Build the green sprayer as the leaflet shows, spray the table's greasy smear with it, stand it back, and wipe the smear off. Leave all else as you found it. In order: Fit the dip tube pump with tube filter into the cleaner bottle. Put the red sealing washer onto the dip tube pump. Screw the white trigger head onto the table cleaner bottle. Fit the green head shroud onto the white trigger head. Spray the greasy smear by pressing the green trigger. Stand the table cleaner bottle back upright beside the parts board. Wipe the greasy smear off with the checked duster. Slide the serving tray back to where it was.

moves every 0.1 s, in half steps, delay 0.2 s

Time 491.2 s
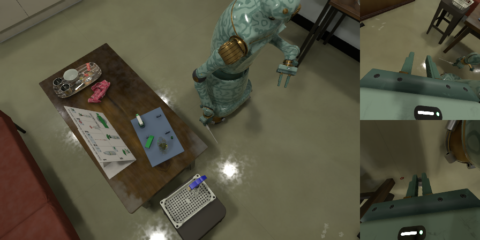C563 R539912445495599488576511564011e523791473 L654811460474556422405500531031e644793570

hold
L490516475500510498539
L479536446502520498500
L471554420504528498500
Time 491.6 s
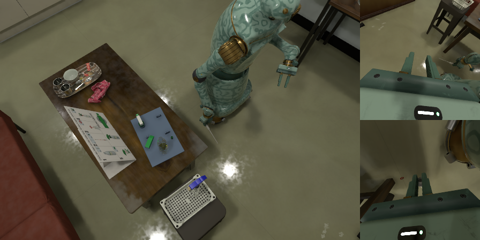C563 R539912444495599488576511564011e523791473 L654811460474556422405500531031e644793570

L464562407504534498500e551532391
R500500500 L461568397504540496500e549524375
L461570395506540495500e547512367
L461570395506540495500e540498362
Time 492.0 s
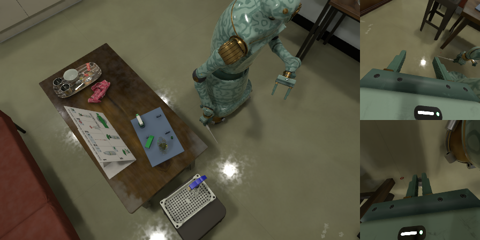C563 R539912444495599488576511564011e523791473 L648822444460558429413500550070e654799552

L463570399504538496500e530484357
L468564408504536496500e520472362
L471556418504532496500
R500500500 L478542438504524496500
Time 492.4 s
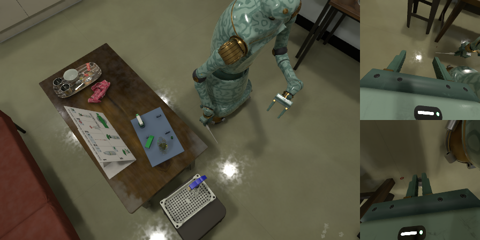C563 R539912444495599488576511564011e523791473 L640838421443562446432500573070e662799522

L486526459502516498500
L492512479
hold
hold
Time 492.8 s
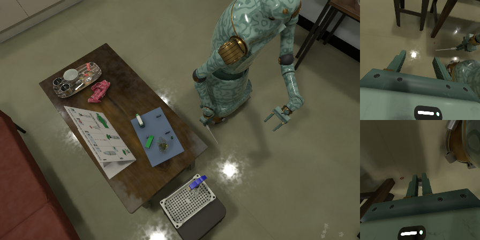C563 R539912444495599488576511564011e524791473 L635848407434564459447499585070e664791498

L500500500
hold
L500500500
R498508502e502508500 L500510500e522508500
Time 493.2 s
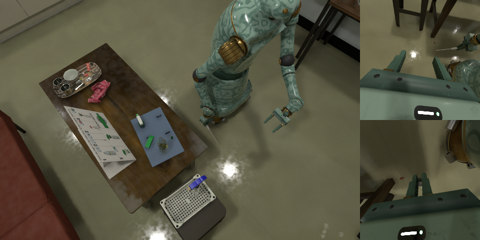C563 R539912444495599488576511564011e524791473 L634848406434564460448500585070e663790497

R496524504e506522501 L498528502e544524500
R496540504500500502500e514536499 L498546502502500502500e550536498
R498548502e520544494 L500552502e548538494
R500546500e518542494 L500546500e542538494
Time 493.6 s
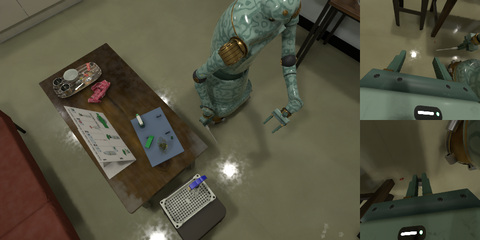C563 R538915445495599489576511564011e524793473 L634852407434564460447500585070e668792497

R500540500e514538497 L500538500e538540497
R504536498e510536499 L500532500e540538496
R506528495500500498500e504532504 L502524500e546536498
R506514495e501518506 L502508500498500498500e540518496
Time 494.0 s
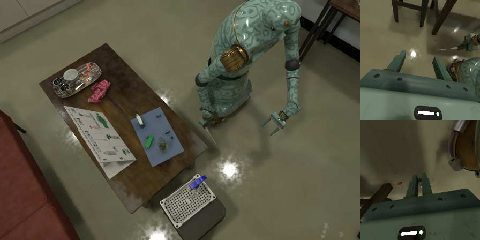C563 R538925445494599489576511564011e528802472 L634862407434564460447499585070e677801495

R502504498498500498500 L502498500
hold
hold
hold
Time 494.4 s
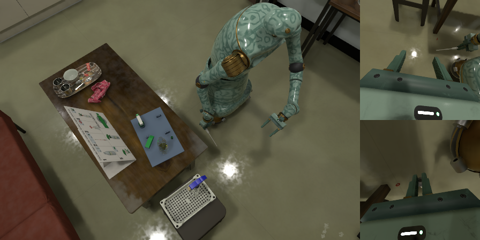C563 R539929444496599488576511564011e529806473 L635865406435564460447500585070e685805495

hold
B498494500
B495484500
B491473500
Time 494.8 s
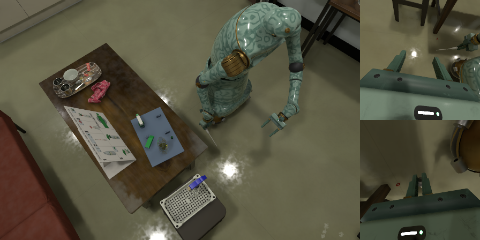C563 R539929444496599488576511564011e529806473 L635865406435564460447500585070e684805495

B487464500
B485457500
B484452500
B484451500
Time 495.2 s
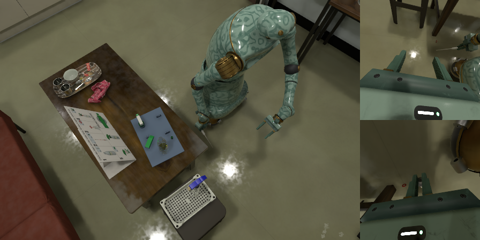C563 R528929440496599488576511564011e518806468 L624865402435564460447500585070e674805491

B485454500
B486460500
B489469500
B493479500
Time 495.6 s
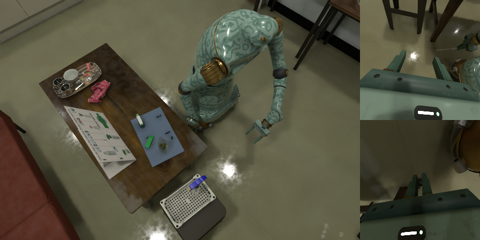C563 R508929432496599488576511564011e498806460 L604865394435564460447500585070e654805482

hold
hold
hold
hold
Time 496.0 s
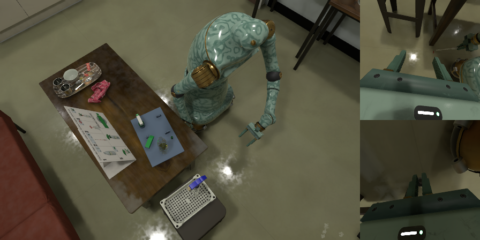C563 R499929428496599488576511564011e489806456 L594865390435564460447500585070e644805479

R495512507
R491524513
R493526513
R495524507
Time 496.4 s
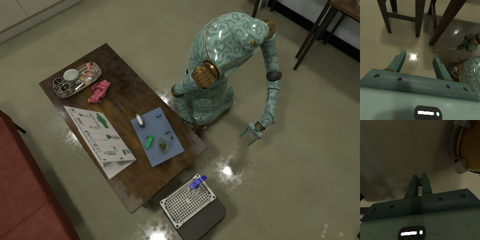C563 R498930429496599488576511564011e489807456 L594865390435564460447500585070e644805479

R498520500502500500500
R504516496
R505514493
R504514496
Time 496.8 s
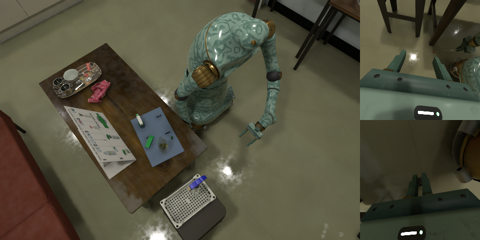C563 R497936430496599488576511564011e494810451 L595865390435564460447500585070e644805479

R502508498
hold
hold
L500516522500496500500
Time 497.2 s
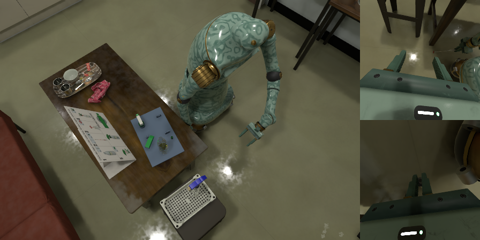C563 R498939429496599489576510564011e498813448 L595865390435564460447500585070e644805479

L498536542500492500500
L497548556500490500500
L495552563502488500500
L496554567502488500500
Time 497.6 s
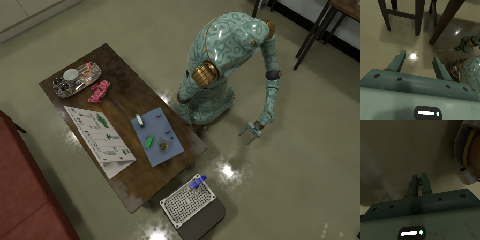C563 R498939429496599489576510564011e498813448 L594869395436564458445500584070e644807483

L496556567500488498500
L496556567500488498500
L496554569500488500500
L496556569500488500500
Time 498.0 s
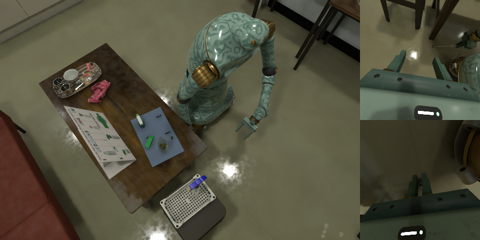C563 R498939429496599489576510564011e498813448 L594881409440565453438499578070e642813497

L498556566502488500500
L498556566502486500500
L498556566502486498500
L496554565500488498500
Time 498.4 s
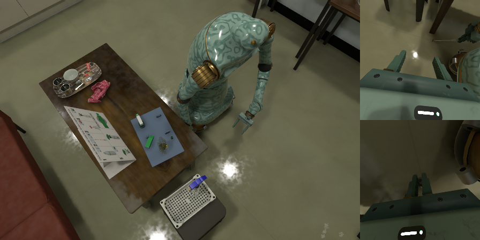C563 R498939429496599489576510564011e498813448 L593894424445565448431499572070e638816509

L495548559500490500500
L498540548502492500500
L499530536502494498500
L500518520500496498500
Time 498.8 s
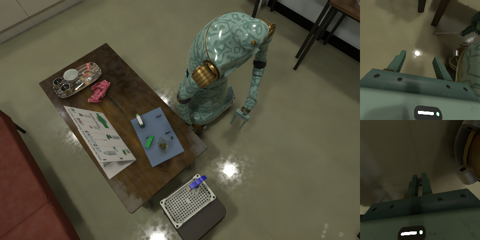C563 R498939429496599489576510564011e498813448 L592905438450566444424499565070e631817518

L499506508
hold
hold
R502500498
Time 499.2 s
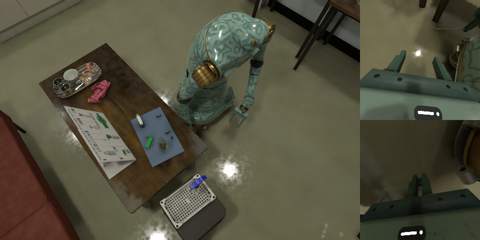C563 R498939429496599489576510564011e498813448 L592910443453566442422499563070e627818520

R502500496
R501500494
R503502494
R504502496
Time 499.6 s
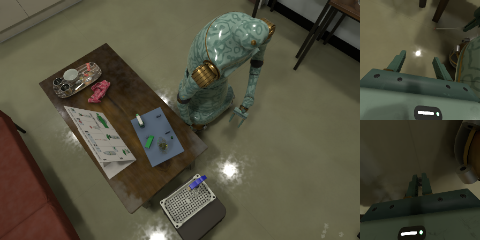C563 R498939429496599489576510564011e498813447 L592910443453567442422499563070e627818520

R504502496
hold
R502502498
hold
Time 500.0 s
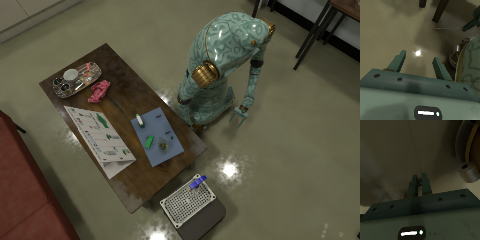C563 R499939427496599489576510564011e499813446 L592910443453567442422499563070e627818520

hold
hold
R502500498
hold
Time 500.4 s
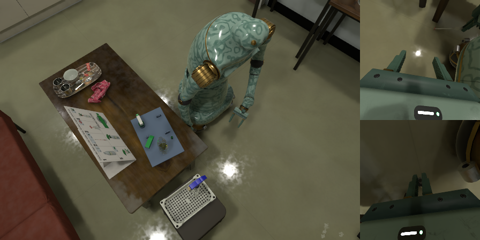C563 R499940427496599489576510564011e499813446 L592910443453567442422499563070e627818520

R502500496
R502502496
R504502496
R504502496
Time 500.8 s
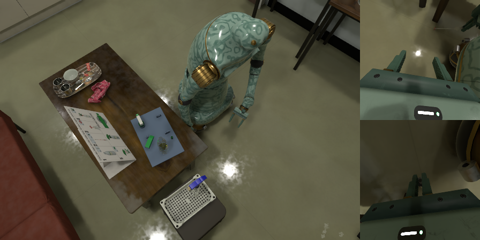C563 R500940427496599489576510564011e499814445 L592910443453567442422499563070e627818520

R504502496
R502502498
R502502498
hold
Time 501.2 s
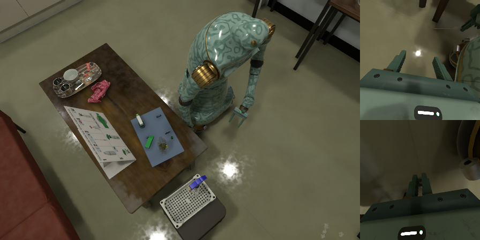C563 R500940426496599489576510564011e500814444 L592910443453567442422499563070e627818520

R502500498
hold
hold
hold
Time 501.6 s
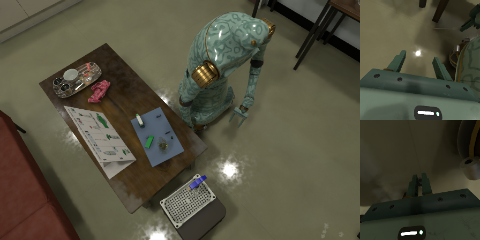C563 R501941425496599489576510564011e501815443 L592910443453567442422499563070e627818520

R502502498
hold
R504502498
R504504496
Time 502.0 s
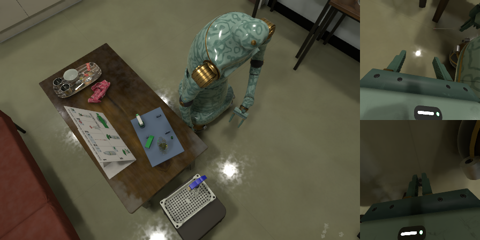C563 R501941425496599489576510564011e502815443 L592910443453567442422499563070e627818520

R503504494
R504502496
R502502496
R502502498
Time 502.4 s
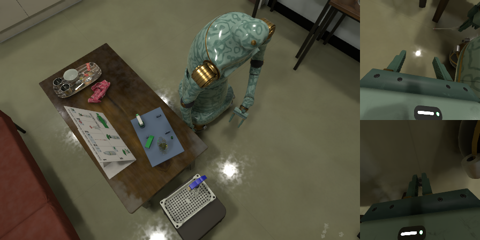C563 R502942424496599489576510564011e503815441 L592910443453567442422499563070e627818520

hold
hold
hold
R594476403467496473500
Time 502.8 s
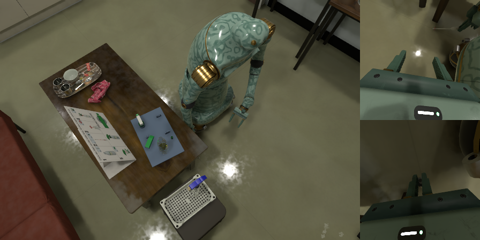C563 R502942424496599489576510564011e504816440 L592910443453567442422499563070e627818520

R686448309435490446500
R719406276420488435500
R722362282413488429500
R696340314422490435500
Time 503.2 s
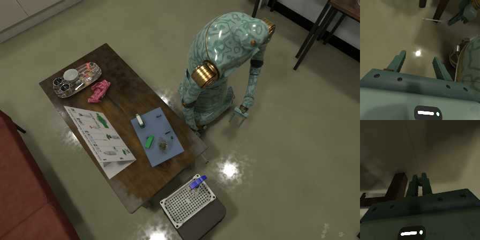C563 R522937403516593467576510564011e507816441 L592909443453567442422499563070e627818520

R660338353437492447500
R615362397459494465500
R582392428474496478500
R554420455485498487500
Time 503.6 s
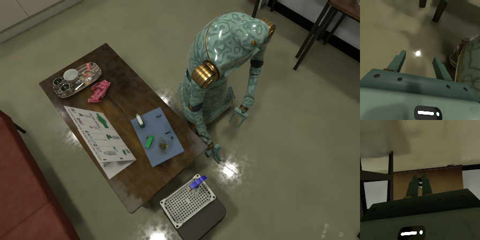C563 R564906363553547429576511564011e516818435 L592910443453567442422499563070e627818520

R532442473491500493500
R517464486
R509478493
R504488498
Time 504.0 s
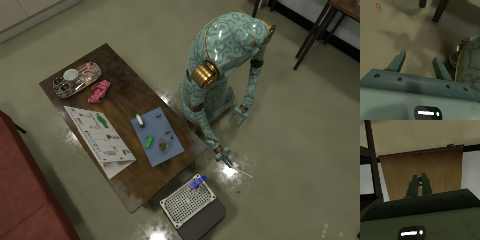C563 R577887352558531425576511564011e517818436 L592910443453567442422499563070e627818520

hold
hold
hold
hold
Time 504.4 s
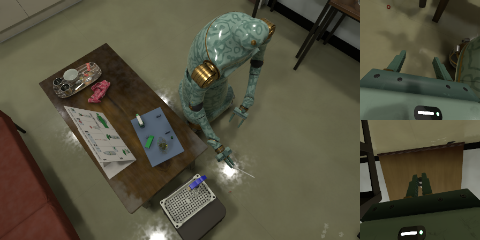C563 R578884351558531425576511564011e517818437 L592910443453567442422499563070e627818520

hold
hold
L510470495498496502466
L517438492494492503500
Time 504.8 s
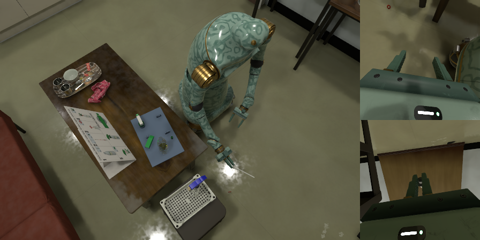C563 R578884351558531425576511564011e517818437 L592910443453567442422499563070e627818520

L526410494490490505500e543480560
L529388491489488507500e532476571
L533376489489486507500
L535374489489484507500
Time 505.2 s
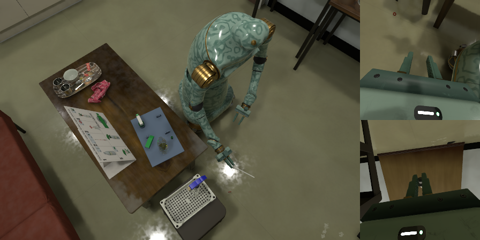C563 R578885351558531425576511564011e517818437 L596898442454564438419500559036e634815528

L537372487489484507500
L537372487487484507500
L537374489487484507500
L537374489487484507500
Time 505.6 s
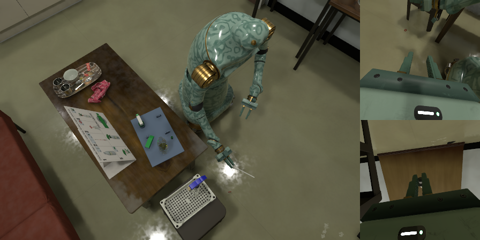C563 R578884351558530425576511564011e517818437 L604871439459557429413500550036e636810543

L537374489489484507500
L535380491488486505500
L531392491488486505500
L527408492490488505500
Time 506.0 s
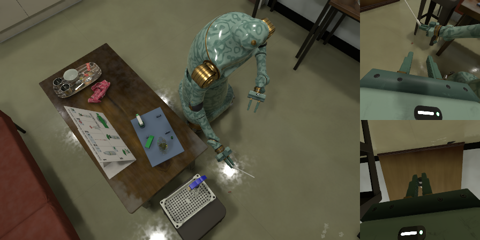C563 R578884351558530425576511564011e517818437 L612844437466548420408500539036e634805552

L522426494492492505500
L516444497494494503500
L508470497
L502490500498498500500
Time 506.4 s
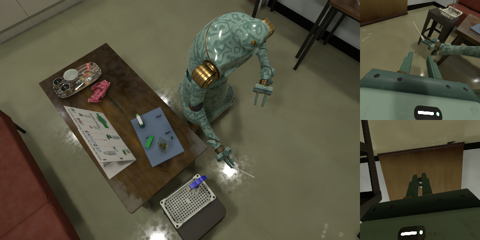C563 R578884351558531425576511564011e517818437 L618824435471542414405499531036e633804554

L500498500
hold
hold
hold
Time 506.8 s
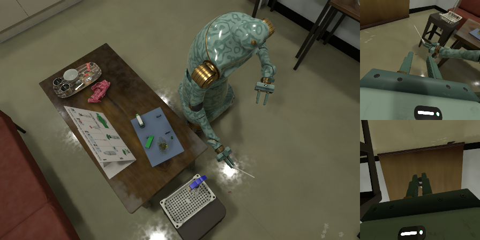C563 R578884351558531425576511564011e517818437 L619820435473541413404499529036e632804555

R482510522507500505500
R460524544513500511500
R441532561519500514500
R430540574524502518500
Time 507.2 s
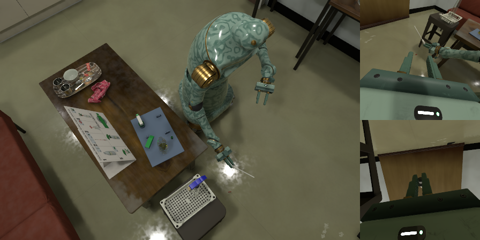C563 R577886353558533425576511564011e515818438 L619820435473541413404499529036e632804554

R423544583526502522500
R419544585528502522500
R417546588528502522500
R418546590528500522500
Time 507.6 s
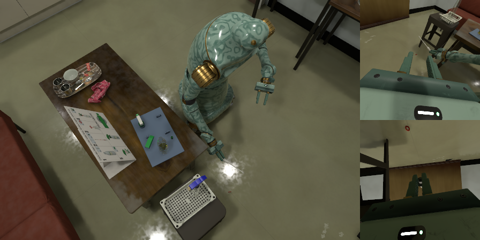C563 R562894368551553432575510565011e504815448 L619820435473540413404499529036e632804554

R417544588528500522500
R415544588528502522500
R416546590528502524500
R416544592528502524500
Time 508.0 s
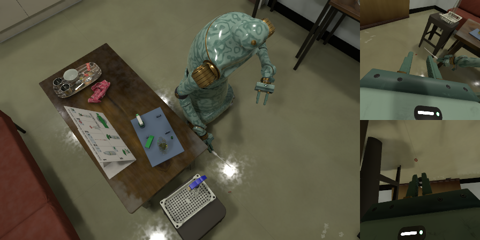C563 R544904388540574446574508566011e493809456 L619820435473540413404499529036e632804554

R418542590528502522500
R421540585528502520500e472486496
R430536574524502518500e477490492
R441528561520500516500e487494493
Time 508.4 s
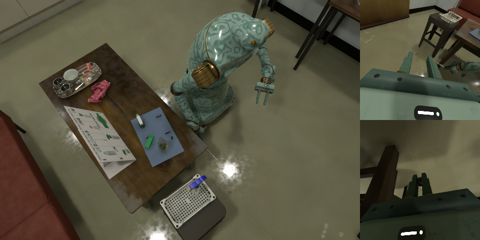C563 R525914408526589462574507567011e487804459 L619820435473541413404499529036e632804554

R452522550517500513500e492496495
R464518541513500511500e495498494
R480510522e498500496
R493502507502500502500e498500498
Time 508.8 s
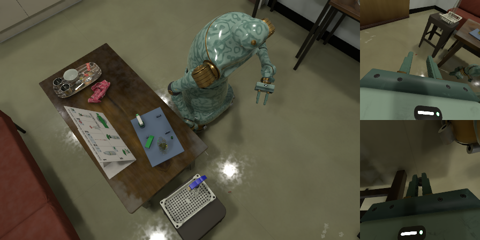C563 R512921422514596477574505567011e483802458 L619820435473540413404499529036e632804554

hold
hold
hold
B501502494
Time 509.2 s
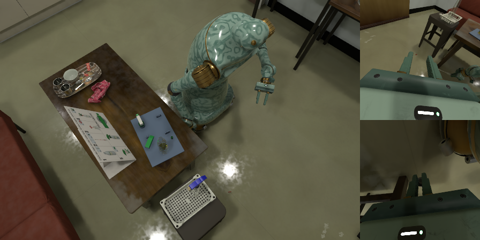C563 R509922425511597480574505567011e483802457 L619820435473541413404499529036e632804554

B504506483
B506511472
B509515461
B511518451
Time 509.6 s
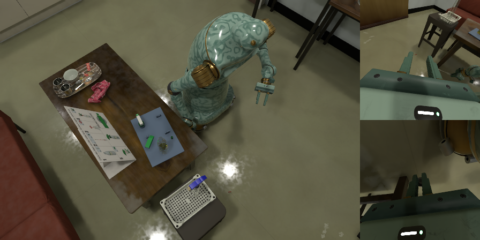C563 R509922426511597479575505566011e483802459 L619820433471540413405499532036e635804552

B514521442
B516524435
B517527429
B517528425
